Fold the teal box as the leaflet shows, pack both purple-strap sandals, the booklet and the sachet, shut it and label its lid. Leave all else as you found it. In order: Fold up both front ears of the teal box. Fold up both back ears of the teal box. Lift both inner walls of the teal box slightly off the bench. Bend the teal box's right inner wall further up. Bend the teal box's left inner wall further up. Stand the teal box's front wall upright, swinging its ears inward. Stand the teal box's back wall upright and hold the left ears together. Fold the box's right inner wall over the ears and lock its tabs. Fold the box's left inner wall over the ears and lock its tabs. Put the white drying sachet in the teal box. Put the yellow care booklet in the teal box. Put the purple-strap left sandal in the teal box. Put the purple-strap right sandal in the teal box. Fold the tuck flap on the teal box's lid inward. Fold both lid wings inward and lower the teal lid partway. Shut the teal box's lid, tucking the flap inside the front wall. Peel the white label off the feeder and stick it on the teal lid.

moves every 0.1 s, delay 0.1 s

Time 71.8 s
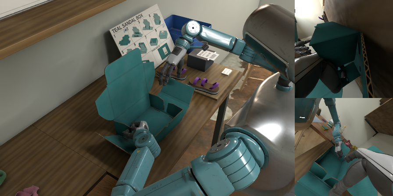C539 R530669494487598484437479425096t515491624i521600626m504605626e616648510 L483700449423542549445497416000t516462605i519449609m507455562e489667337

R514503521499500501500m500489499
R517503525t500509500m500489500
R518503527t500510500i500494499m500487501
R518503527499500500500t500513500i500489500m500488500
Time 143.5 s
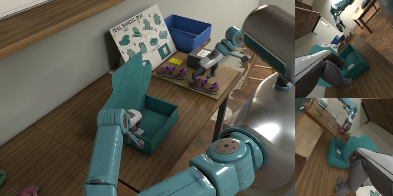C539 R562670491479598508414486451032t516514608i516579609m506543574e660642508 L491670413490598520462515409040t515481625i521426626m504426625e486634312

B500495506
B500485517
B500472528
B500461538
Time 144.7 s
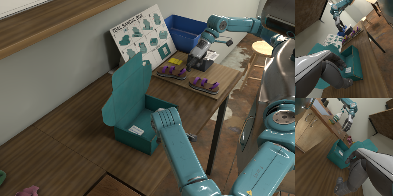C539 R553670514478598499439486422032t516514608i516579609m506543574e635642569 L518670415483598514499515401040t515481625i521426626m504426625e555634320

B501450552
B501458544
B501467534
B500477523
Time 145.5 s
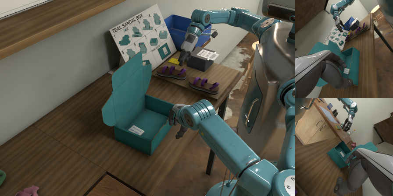C539 R545670522479598495454486412032t516514608i516579609m506543574e619642590 L529670418481598511518515403040t515481625i521426626m504426625e580634331

hold
hold
hold
R500500502i500500501
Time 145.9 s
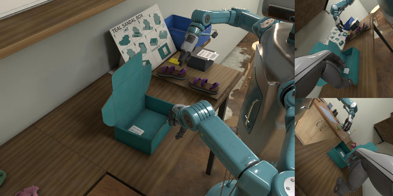C539 R545670522479598495454486412032t516514608i516579609m506543574e619642590 L529670418481598511517514403040t515481625i521426626m504426625e580634331

R499502516500500499500t499498503i499502504
R498504532501500497500
R496505547501501496500
R495506557501501495500t500499501i500501501
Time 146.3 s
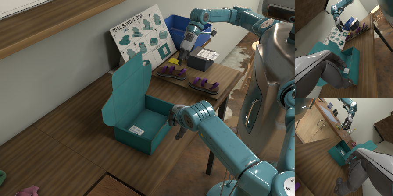C539 R545671531481598496454488412035t515512611i515581612m506543574e624639591 L529670418481598511517515403040t515481625i521426626m504426625e580634331

R495507562501501495500
R496507562501500495500
R495506562502500495500
R495507562502501495500
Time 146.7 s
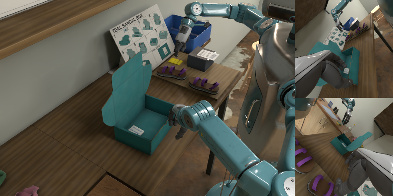C539 R543674558488599497452491413036t515512612i515582613m506543574e627638591 L529670418481598511517515403040t515481625i521426626m504426625e580634331

R495507562502501495500
R495507563502501495500
R495508562502501495500
R495510557502500495500
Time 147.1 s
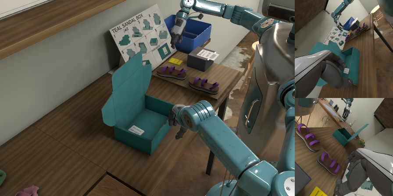C539 R542677584495600498451496413036t515512612i515582613m506543574e618641589 L529670418481598511517515403040t515481625i521426626m504426625e580634331

R497517540502500496500
R498523523502500497500
R499517510
hold
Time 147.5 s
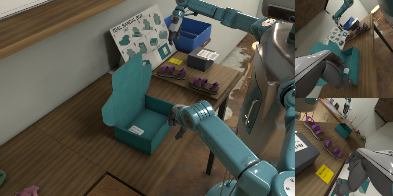C539 R541684599500600499451499413036t515512612i515582613m506543574e609643587 L529670418481598511517514403040t515481625i521426626m504426625e580634331

hold
hold
hold
hold
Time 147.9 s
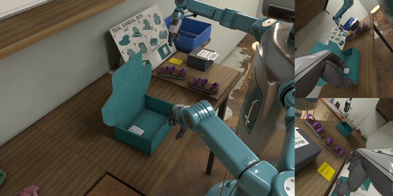C539 R541684600500600500451500413036t515512612i515582613m506543574e609643587 L529670418481598511517515403040t515481625i521426626m504426625e580634331

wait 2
L499500501
hold
L500500500
hold
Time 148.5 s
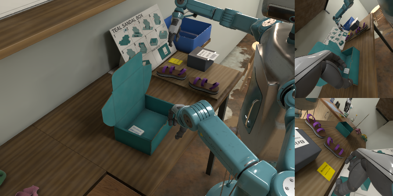C539 R541685600500600500451500413036t515512612i515582613m506543574e609643587 L529670419481598511517514403040t515481625i521426626m504426625e580634331

R501506498e504500501
R503516495500501500500e510502503
R505526491
R506535487500501500500
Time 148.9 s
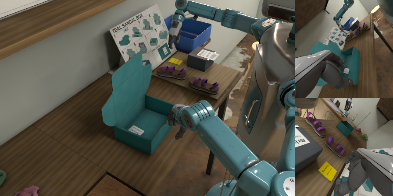C539 R542691597500600500450500413036t515512612i515582613m506543574e612644587 L529670419481598511517515403040t515481625i521426626m504426625e580634331

R505537488500501500500
R504534492
R502528496
R501522499
